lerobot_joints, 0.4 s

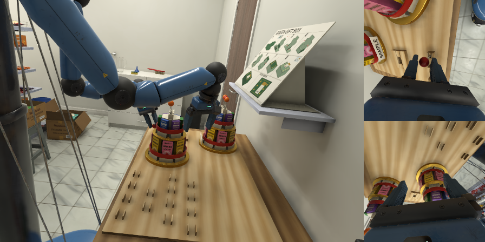R joints -14 30 80 16 -111 -89, 570 -36 224, -9 25 -96, -95 -32 0, 94. L joints 30 -9 104 20 -78 32, 429 328 85, 41 -15 -90, -80 41 -43, 33. Torso joints 838. Base. Camera 339 -821 523, 20 92 -33, 98 -17 11
{"right_j1.pos": -13.6, "right_j2.pos": 29.8, "right_j3.pos": 80.3, "right_j4.pos": 16.5, "right_j5.pos": -110.7, "right_j6.pos": -89.4, "right_grip.pos": 100, "left_j1.pos": 29.6, "left_j2.pos": -9.4, "left_j3.pos": 103.9, "left_j4.pos": 20.0, "left_j5.pos": -78.0, "left_j6.pos": 32.4, "left_grip.pos": 35, "t1.pos": 838.0, "forward.pos": 0.0, "left.pos": 0.0, "turn_left.pos": 0.0}

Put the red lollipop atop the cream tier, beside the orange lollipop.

{"right_j1.pos": -13.6, "right_j2.pos": 29.8, "right_j3.pos": 80.2, "right_j4.pos": 16.5, "right_j5.pos": -110.7, "right_j6.pos": -89.4, "right_grip.pos": 100, "left_j1.pos": 29.2, "left_j2.pos": -9.2, "left_j3.pos": 102.6, "left_j4.pos": 20.1, "left_j5.pos": -76.7, "left_j6.pos": 31.9, "left_grip.pos": 29, "t1.pos": 838.0, "forward.pos": -0.1, "left.pos": 0.2, "turn_left.pos": 0.0}
